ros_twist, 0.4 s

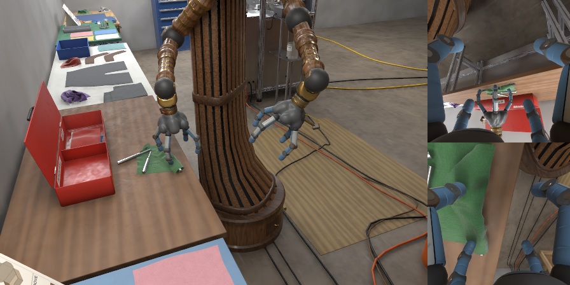R -40 -561 889, 6 9 -99, 98 19 7, 150, tips 0 -85 179, 85 0 179, 0 85 179, -86 0 178. L 331 -480 983, -50 -14 -86, 78 -51 -37, 160, tips 0 89 179, 90 0 179, 0 -90 179, -90 0 179. Base. Camera 654 -1505 1599, -42 75 -51, 88 47 -3

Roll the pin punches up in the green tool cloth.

right_twist: {linear: {x: 0.023, y: 0.024, z: 0.002}, angular: {x: 0.00, y: 0.00, z: 0.00}}
right_gripper: {position: 0.150}
right_thumb: {thumb_x: 0.000, thumb_y: 0.000, thumb_z: 0.000}
right_index: {index_x: 0.000, index_y: 0.000, index_z: 0.000}
right_middle: {middle_x: 0.000, middle_y: 0.000, middle_z: 0.000}
right_ring: {ring_x: 0.003, ring_y: 0.001, ring_z: 0.002}
left_twist: {linear: {x: 0.000, y: 0.000, z: 0.000}, angular: {x: 0.00, y: 0.00, z: 0.00}}
left_gripper: {position: 0.159}
left_thumb: {thumb_x: 0.000, thumb_y: 0.000, thumb_z: 0.000}
left_index: {index_x: 0.000, index_y: 0.000, index_z: 0.000}
left_middle: {middle_x: 0.000, middle_y: 0.000, middle_z: 0.000}
left_ring: {ring_x: 0.000, ring_y: 0.000, ring_z: 0.000}
cmd_vel: {linear: {x: 0.000, y: 0.000}, angular: {z: 0.000}}
